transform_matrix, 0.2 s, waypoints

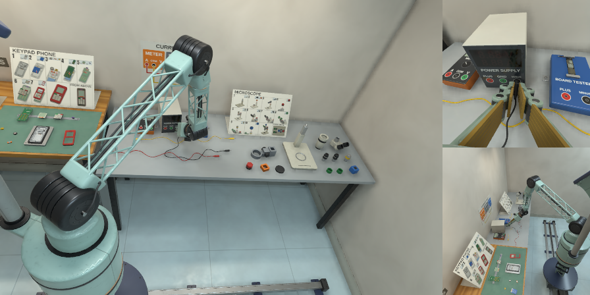R 909 27 781, 55 53 -64, 57 -80 -18, 11. Base. Camera -311 -485 1940, 72 13 -69, 34 -93 17
matrix: 0.610 0.570 0.551 0.909 0.269 -0.802 0.533 0.027 0.746 -0.177 -0.642 0.781; gripper: 0.011
base: 0.000 0.000 0.000

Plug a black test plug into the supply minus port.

matrix: 0.608 0.568 0.555 0.913 0.270 -0.805 0.527 0.029 0.746 -0.171 -0.643 0.782; gripper: 0.000
